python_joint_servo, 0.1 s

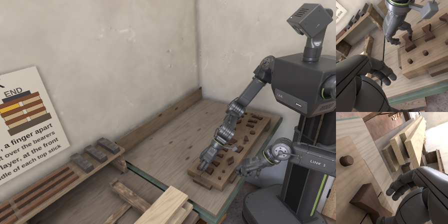R joints 36 8 -53 86 1 -69 11, 577 -2 95, 27 -32 -91, 81 58 3, 35, tips 13 16 104, 20 63 105, 5 64 105, -8 35 50, -18 34 45. L joints 35 60 -53 123 48 -55 23, 458 176 155, 4 -3 -100, -82 57 -5, 50, tips 13 -8 104, 20 -70 105, 6 -71 106, -8 -34 55, -18 -33 50. Torso joints 802. Base. Camera 884 708 837, -18 -86 -47, -96 27 -11
right.servo_j([0.631, 0.148, -0.925, 1.494, 0.024, -1.209, 0.196])
right.gripper.move(0.035)
right.move_thumb(0.013, 0.016, 0.104)
right.move_index(0.020, 0.063, 0.105)
right.move_middle(0.005, 0.064, 0.105)
right.move_ring(-0.008, 0.035, 0.050)
right.move_little(-0.018, 0.034, 0.045)
left.servo_j([0.610, 1.051, -0.920, 2.145, 0.844, -0.951, 0.397])
left.gripper.move(0.050)
left.move_thumb(0.013, -0.008, 0.104)
left.move_index(0.020, -0.070, 0.105)
left.move_middle(0.006, -0.071, 0.106)
left.move_ring(-0.008, -0.034, 0.055)
left.move_little(-0.018, -0.033, 0.050)
torso.move(0.802)
base.move(0.000, 0.000, 0.000)

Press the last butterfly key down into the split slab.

right.servo_j([0.646, 0.148, -0.852, 1.454, 0.184, -1.151, 0.157])
right.gripper.move(0.051)
right.move_thumb(0.013, 0.008, 0.104)
right.move_index(0.020, 0.071, 0.105)
right.move_middle(0.005, 0.071, 0.105)
right.move_ring(-0.009, 0.035, 0.051)
right.move_little(-0.019, 0.034, 0.047)
left.move_thumb(0.012, -0.009, 0.105)
left.move_middle(0.006, -0.070, 0.105)
